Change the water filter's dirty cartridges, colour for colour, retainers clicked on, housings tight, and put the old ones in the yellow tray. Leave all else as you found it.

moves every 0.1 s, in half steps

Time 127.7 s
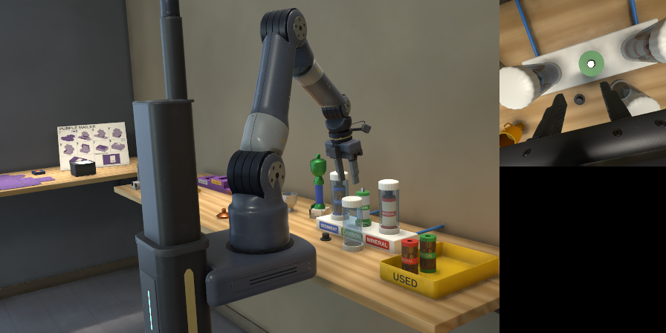C509 R570581646516598510555500416050e523471587

R453540497494500508500
R448558497495500511500
R439580497494500513500
R448594497492500512500
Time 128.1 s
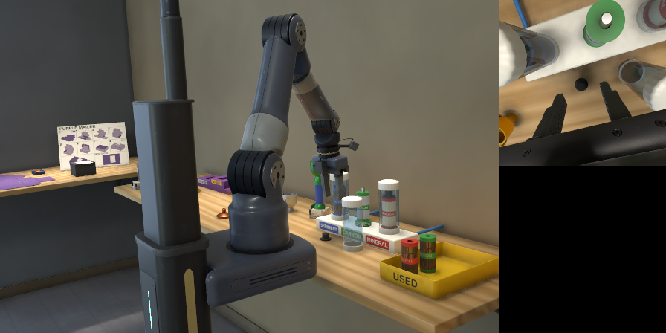C509 R556595646508600505555500416050e524474594

R462596495494500513500
R480576495495500511500
R493546496496500507500
R498522499
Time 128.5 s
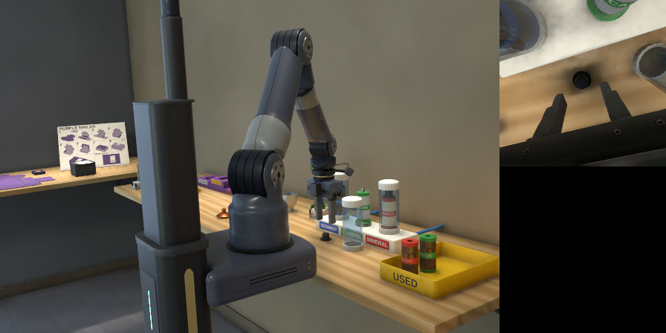C509 R551611645500600500555499416050e529482605

hold
R499498497
hold
R499500497500500500483
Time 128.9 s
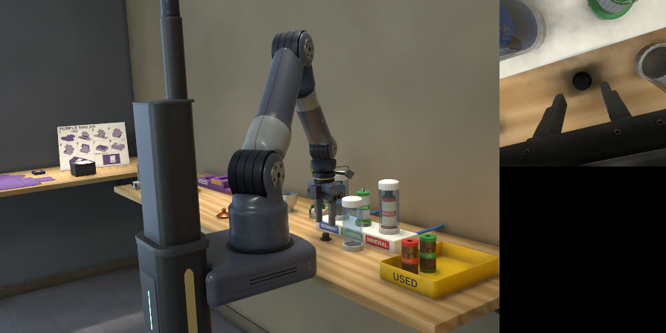C509 R551612645500600500555500416050e529482606

R501508498
R501520498
R501536498
R499546497
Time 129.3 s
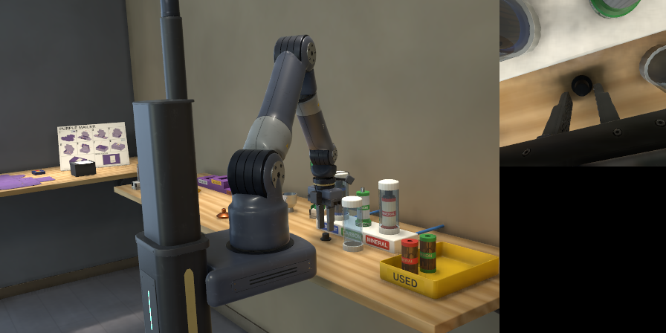C509 R551617645500600500555500416033e531485609

R499540497
R499526497
R499514497
R501504498500500500467
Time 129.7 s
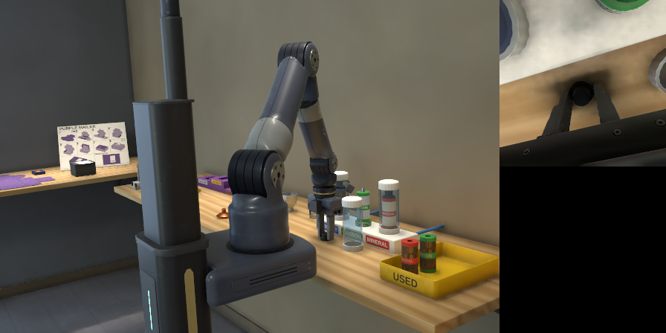C509 R551623645500600500555500416033e533489612

hold
hold
R499498497
hold
hold
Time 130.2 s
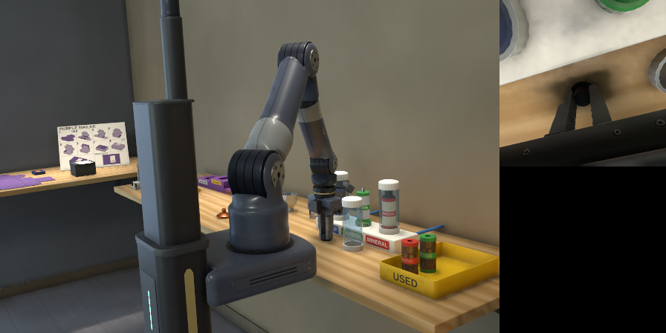C509 R551623645500600499555500416021e533489612

R498482499
R500460500
R504428497
R510402498502500501500
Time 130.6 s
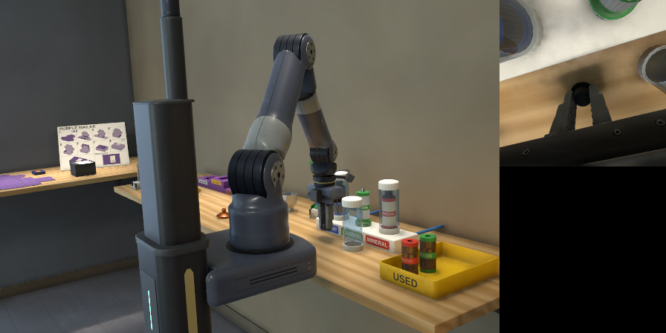C509 R552612645500600500555500416021e531484607

R521388499
R532388498500500500500
R546396498
R555406498
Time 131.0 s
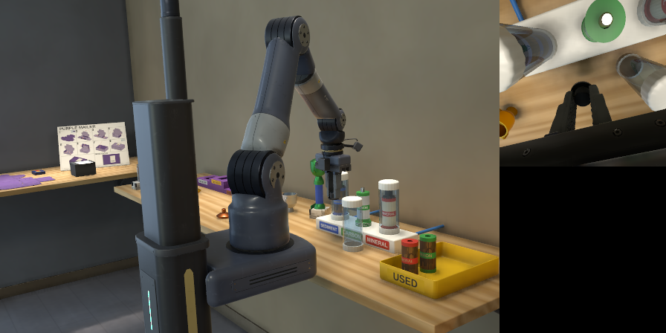C509 R560589645500600500555500416021e526474594

R551432501
R542456501
R547462499
R558462500
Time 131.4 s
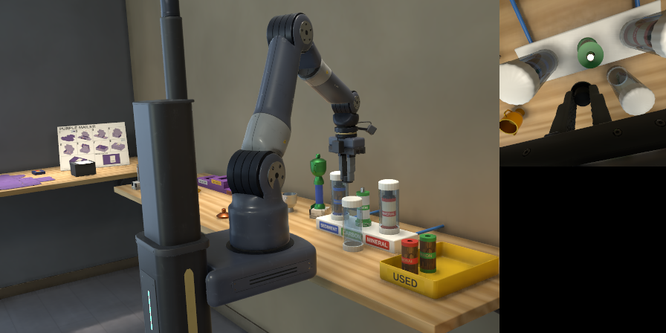C509 R570578646500600500555500416021e527473590

R561480499
R555500501
R536520500
R514530498
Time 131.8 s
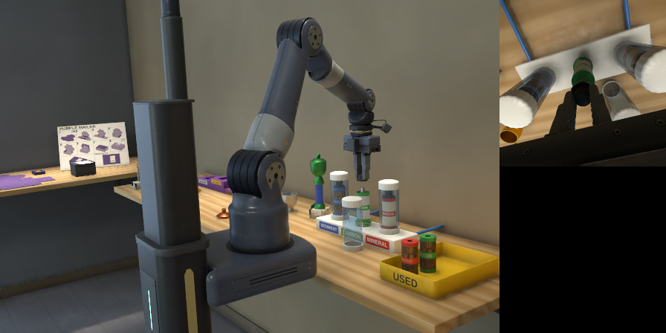C509 R580578646500600500555500416021e533476592

R504522497
hold
hold
hold
R498508499
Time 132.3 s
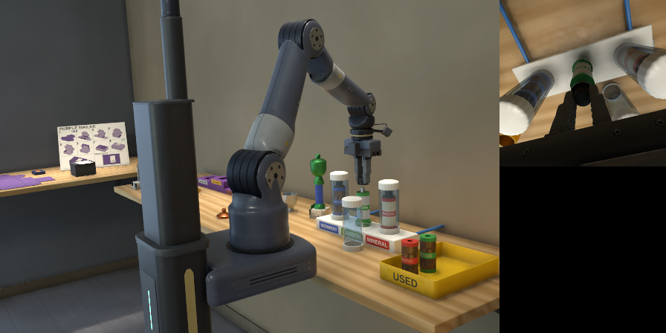C509 R580581646500600500555500416021e534477593

R497520501
R498526499
R499524497
R499522497
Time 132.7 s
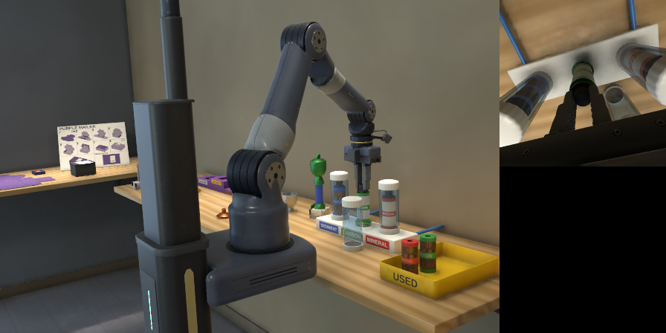C509 R580587647500600500555500416021e535479595

R498522499
R498524499
R499530497
R499532497
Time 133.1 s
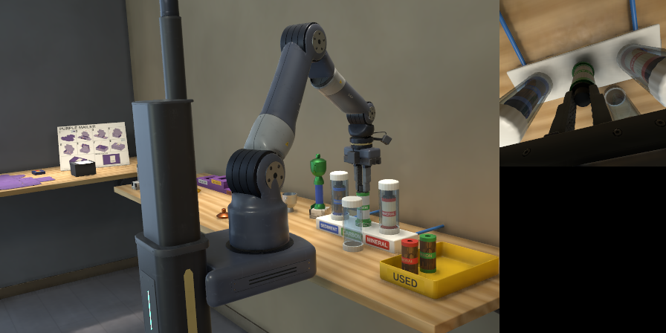C509 R580588647501600501555500416021e536479596

hold
hold
R499514497
R499502497
R499500497
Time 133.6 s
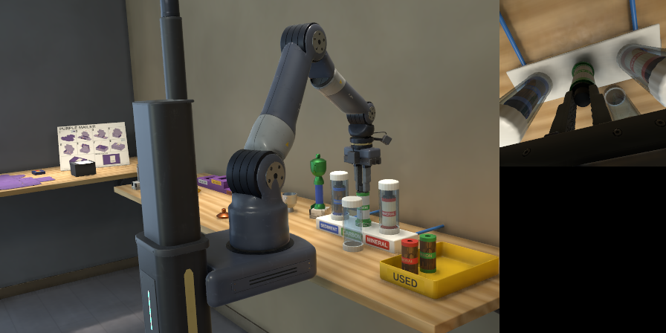C509 R580588647501600500555500416021e536479595

R499498497499500502513
hold
hold
R498498499
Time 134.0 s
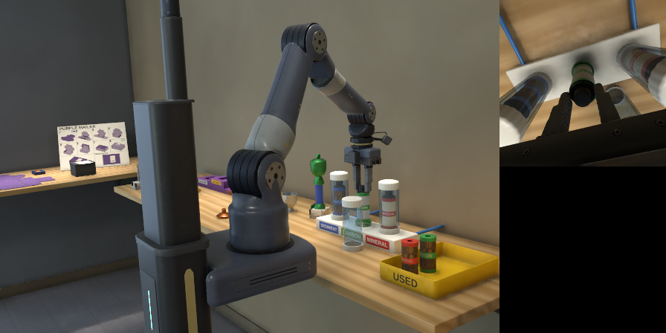C509 R580588647500600500555500416034e536479595

R498496499
R499480497
R498458495
R494434486
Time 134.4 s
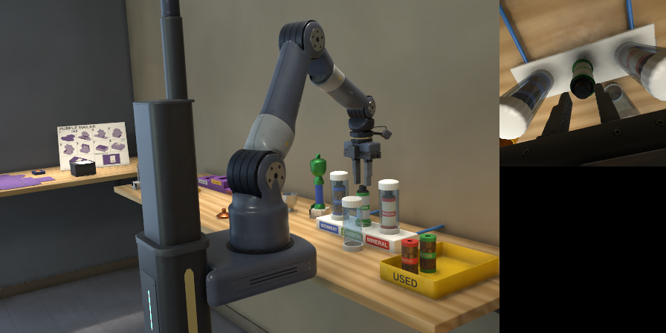C509 R580583646500600500555500416034e534478594

R487422473
R473448446
R462488423500500500540
R458526410500502500540
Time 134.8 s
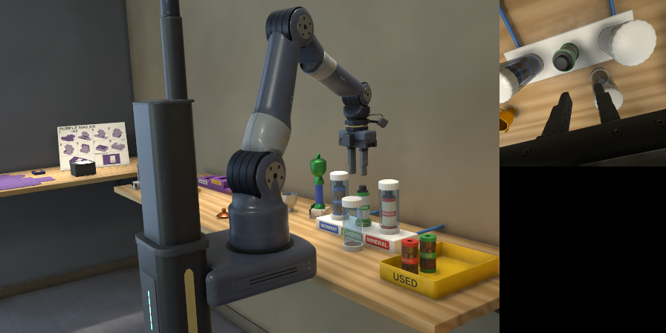C509 R574574633500600500555500416038e526471583

R456544409500502500540
R465540431500500500540
R478526458500500500532
R491512478
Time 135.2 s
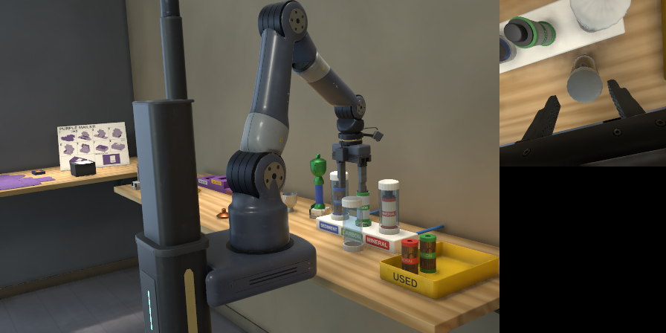C509 R568581621500600501554501416070e522468576

hold
hold
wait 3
R500500500
hold
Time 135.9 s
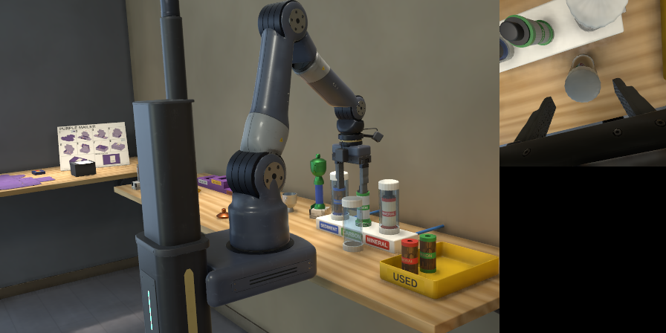C509 R567582620500600500554500416084e522468576

hold
hold
R499514497500500500488
R499530497
R501550498
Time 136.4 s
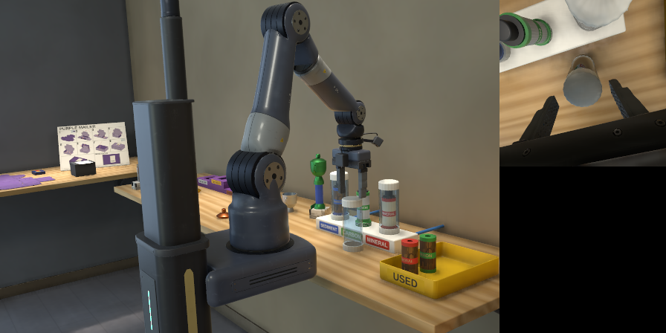C509 R567585620500600500554500416074e524468578

R501562498
R499554497
R499538497
R499518497
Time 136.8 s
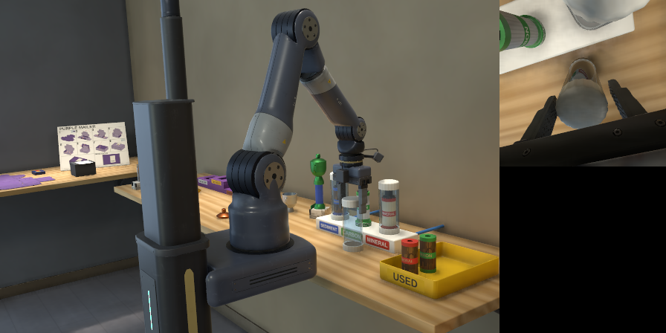C509 R567597620500600500554500416072e530472583

R498506499500500500481
hold
R501498498
R501498498
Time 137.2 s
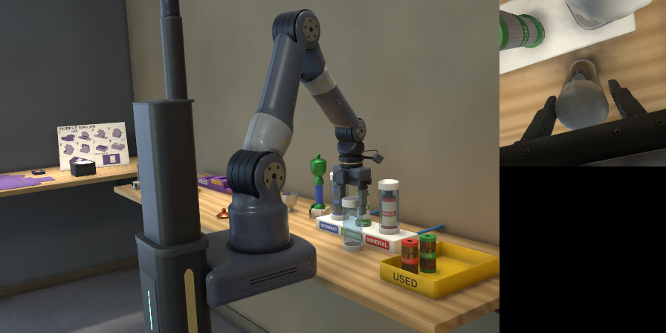C509 R567597620500600500554500416072e530472584

hold
hold
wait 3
R499498497500500500494
hold
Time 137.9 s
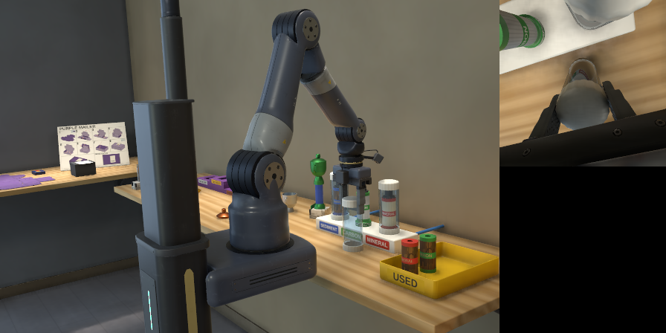C509 R567597620500600500554500416057e530472584

hold
hold
R500484500
R500468500500496500500
R501460498500482500500
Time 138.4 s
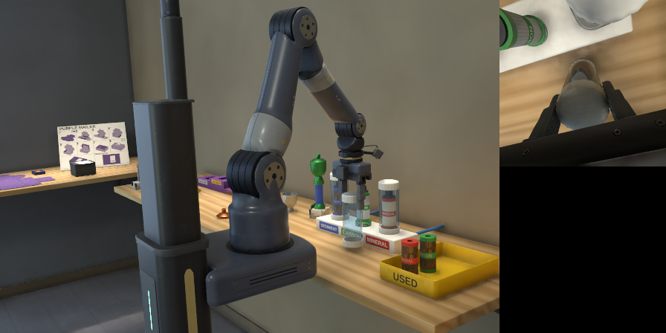C509 R567593620500600500557500418057e528471582

R501458498500464500500
R500444500500436500500
R501430503501408498500
R502422505501396498500
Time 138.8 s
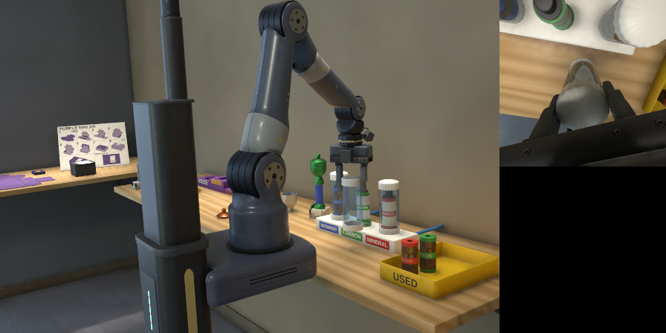C509 R567582620500600500586500450057e522468576

R504418509500390500500
R508420515498388499500
R511424519498390499500
R513424527500388500500
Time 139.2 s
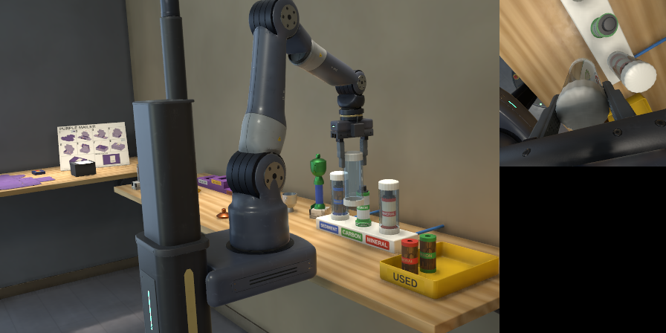C509 R569565624500600500595500530057e517466572

R517428533500390500500
R520440537500396500500
R519454538500408500500
R517468533500430500500
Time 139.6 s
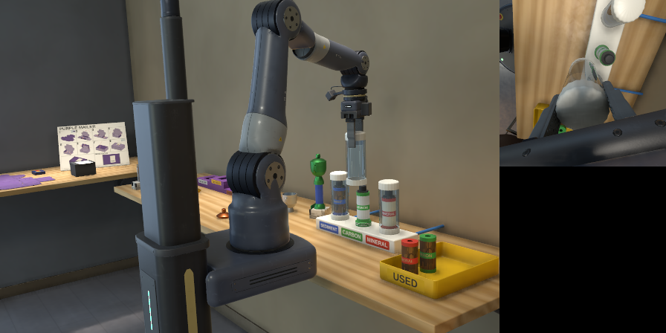C509 R573551633500600500542500591057e518466574

R515476528501444498500
R519478538503430499500
R524480550500412500500
R526502551500406500500
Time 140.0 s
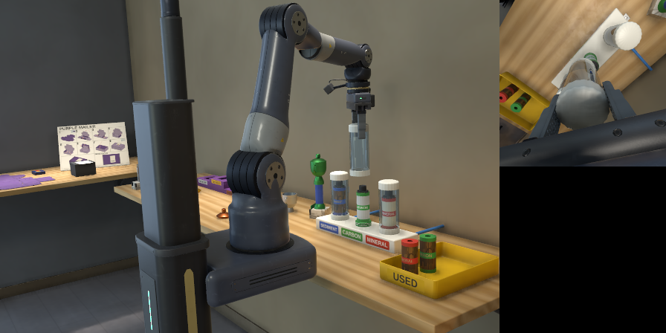C509 R577547641500600500495500600057e523469580

R522526542500410500500
R513532522501430498500
R505526507501452498500
R498512499502478501500
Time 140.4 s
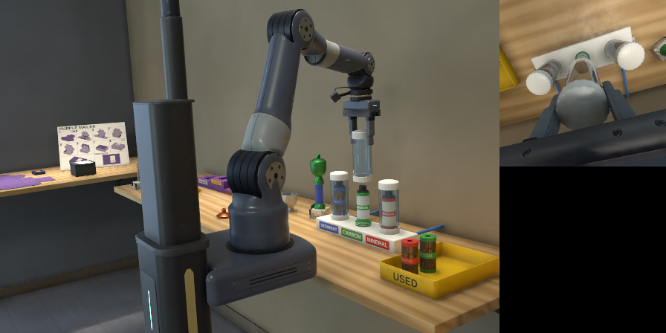C509 R580553647500600500444500583057e527472586

hold
R499500497500500500500
hold
R499502497
R500512496
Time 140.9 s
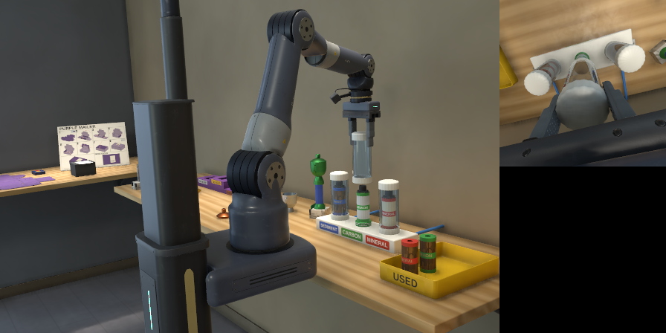C509 R580554647500600500443500582057e527472586

R501530494
R500556496
R499578497
R501586498
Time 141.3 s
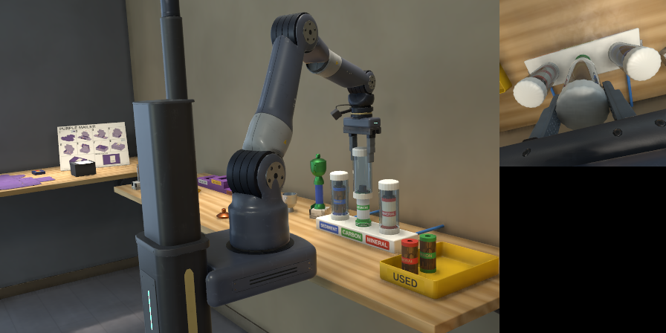C509 R580568646500600500443500582057e530473588

R501586498
R499574497
R499556497
R499538497
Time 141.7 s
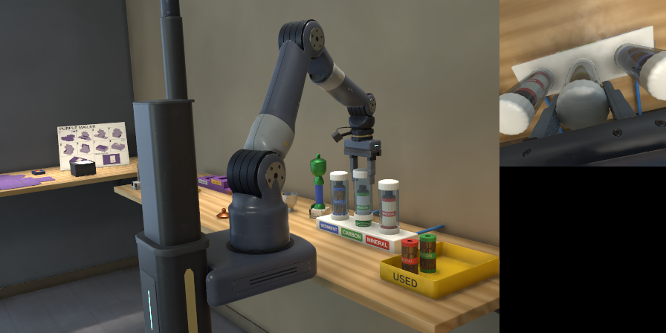C509 R580583646500600500443500582057e534477593

R499524497
R499512497
hold
hold
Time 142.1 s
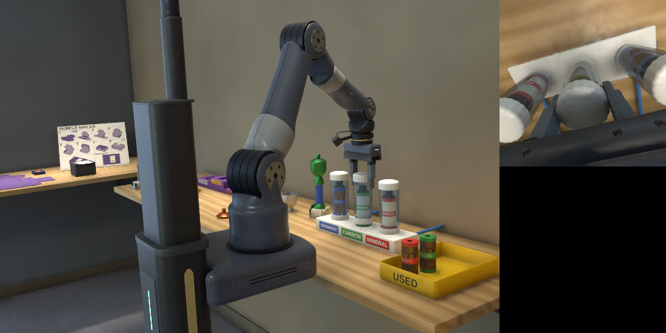C509 R580585647500600500443500582057e535478594

R500502496500550500500
R500502496500598500500
R500502496500618500500
R500502496500620500500
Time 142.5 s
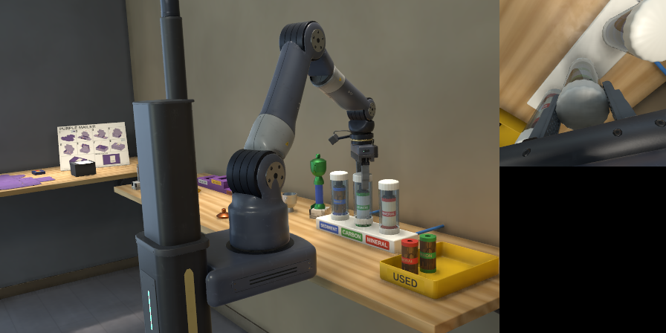C509 R580585647500600500508500600057e535478594

R500502496500620500500
R500502496500622500500
R500502496502622501500
R500502496502620501500
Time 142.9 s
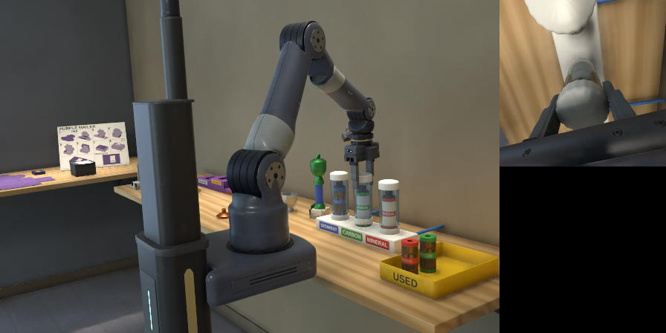C509 R580585647500600500583500556057e535478594

R500502496500620500500
R500502496500622500500
R500502496500622500500
R500502496502620501500
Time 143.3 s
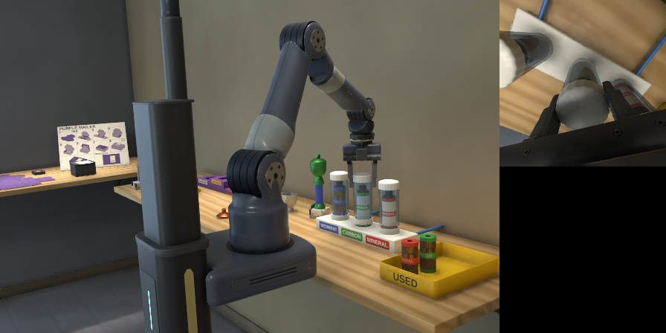C509 R580585647501600500595499470057e535478594

R500502496502618501500
R500502496501620503500
R500502496501622503500
R500502496501622503500
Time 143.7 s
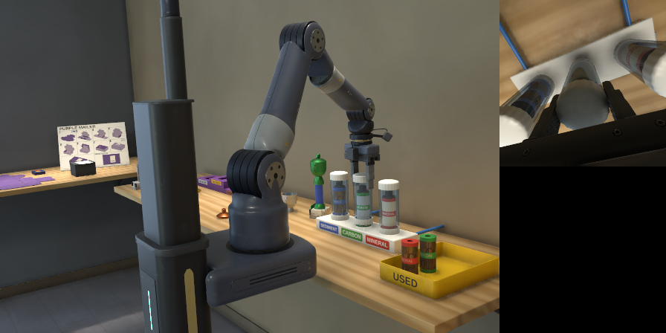C509 R580585647501600499537499407057e535478595

R500502496502620501500
R500502496502622501500
R500502496504620502500
R502502496502620501500
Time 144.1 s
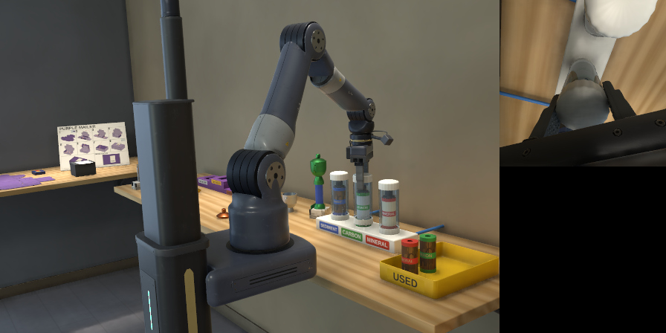C509 R580585647500600499450499413057e535478595

R502502496503620499500
R502502496503620499500
R502502496503620499500
R502502496501620498500
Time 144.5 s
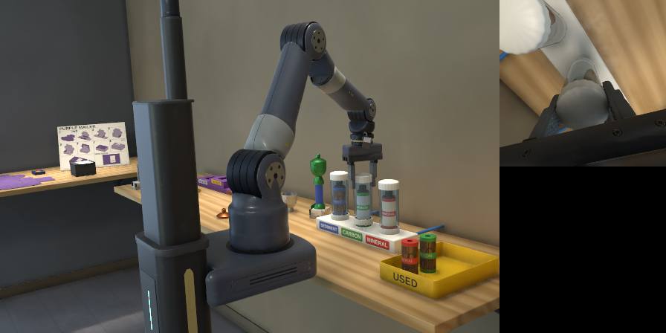C509 R580585647499600500404499473057e535478595

R500502496501620498500
R500502496501614498500
R500502496500570500500
R500502496498526499500
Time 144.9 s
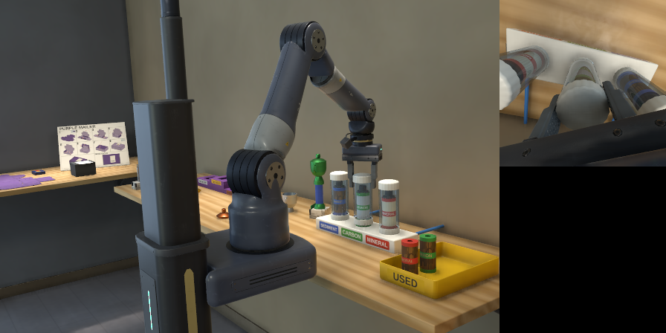C509 R580585647500600501411500546057e535478594

hold
hold
R500500496498500499510
R500500496498492499500
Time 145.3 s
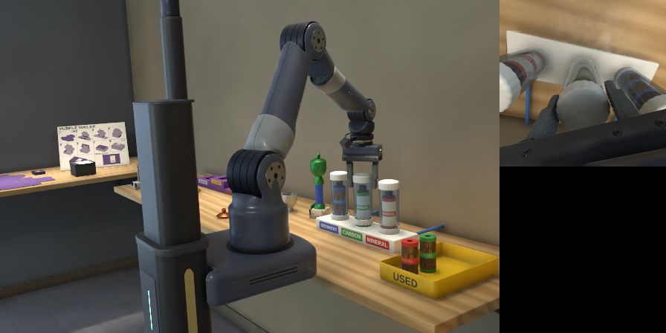C509 R580586647500600500412500547062e535478595

R501498498500450500500
R501498498500406500500
R501498498501386498500
R499498497501382498500
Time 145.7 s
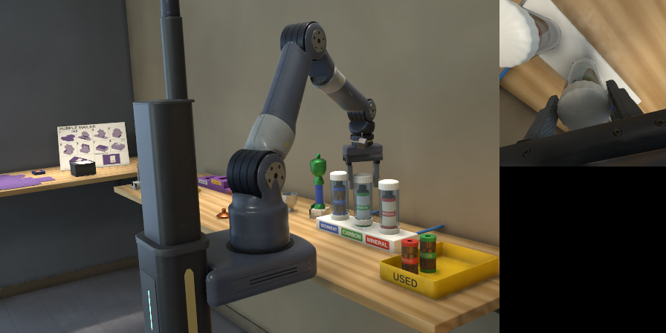C509 R580586646500600500402500479067e535478595

R499498497500382500500
R498498499498382499500
R498498499500380500500
R499498497500382500500
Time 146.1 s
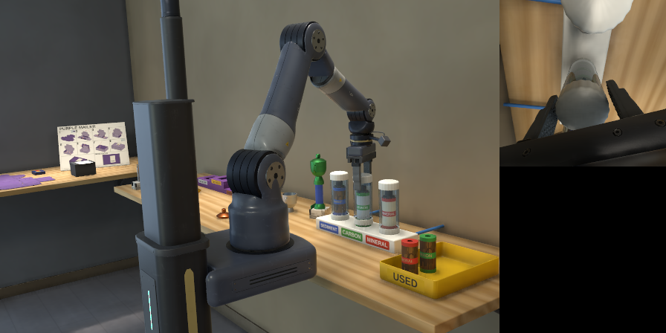C509 R580585647500600500445500417067e535478595

R501498498500380500500
R501500498500380500500
R499500497500382500500
R499498497501380498500
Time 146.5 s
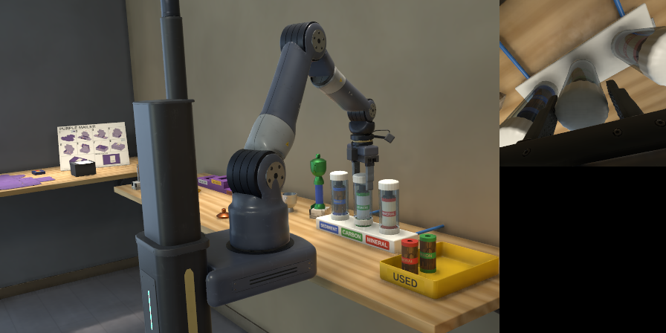C509 R580586646500600500531500405067e535478595

R499498497501382498500
R499498497500382500500
R499498497500382500500
R500500500500382500500
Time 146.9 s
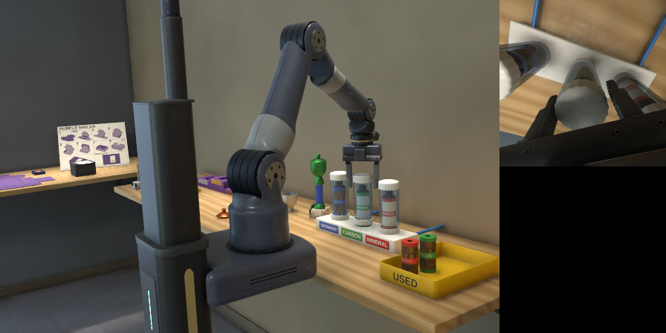C509 R580585646500600500594500465067e535478594

R500500500498382499500
R499498497499382497500
R499498497501380498500
R499498497500380500500
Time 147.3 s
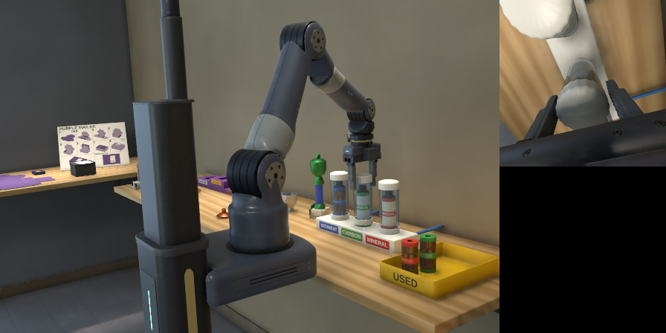C509 R580585646500600500580500560067e535478595

R501500498500380500500
R499500497500380500500
R499498497500380500500
R498498499500382500500
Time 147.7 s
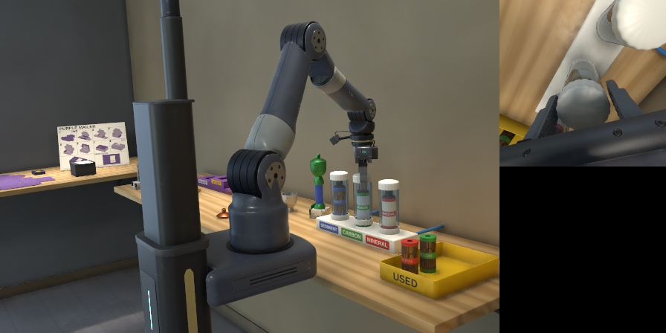C509 R580585646500600500503500600067e535478595

R500498500501384498500
R499500497501390498486
R499498497500432500500
R499498497500476500500
